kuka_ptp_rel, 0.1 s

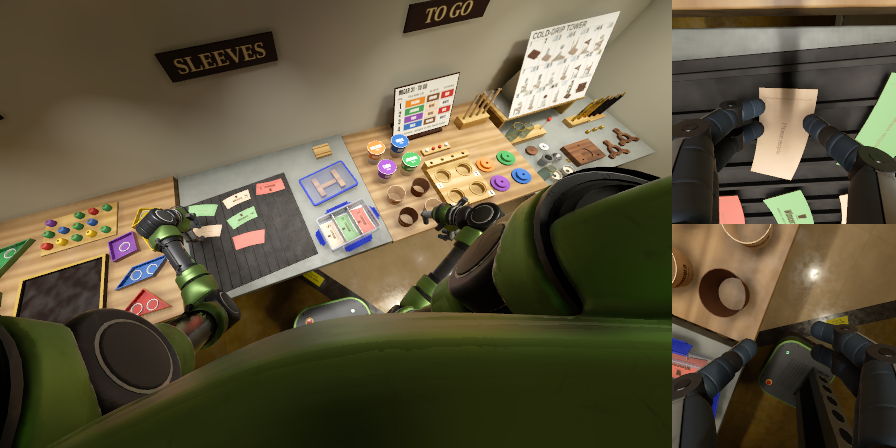R joints 54 -17 133 42 -101 101, 314 -416 153, 12 -14 -98, -82 -58 -2, 48, tips 0 -33 145, 12 32 147, -12 32 146. L joints 29 12 82 21 -59 146, 553 444 28, 0 0 -100, 100 1 0, 34, tips 0 26 145, 12 -25 147, -12 -25 147. Torso joints 743. Base. Camera 91 -14 866, 40 -9 -91, -23 -97 0

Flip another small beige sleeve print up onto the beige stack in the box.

R: PTP_REL {A1 -0.24, A2 -0.03, A3 -0.43, A4 5.49, A5 -1.44, A6 1.17}
R: GRIP(44.3)
R: SET_thumb({thumb_x 0.0, thumb_y -2.9, thumb_z 1.0})
R: SET_index({index_x 0.0, index_y 2.8, index_z 1.0})
R: SET_middle({middle_x 0.0, middle_y 1.9, middle_z 1.0})
L: PTP_REL {A1 -0.08, A2 0.05, A3 0.97, A4 -0.26, A5 -0.92, A6 0.50}
L: GRIP(18.8)
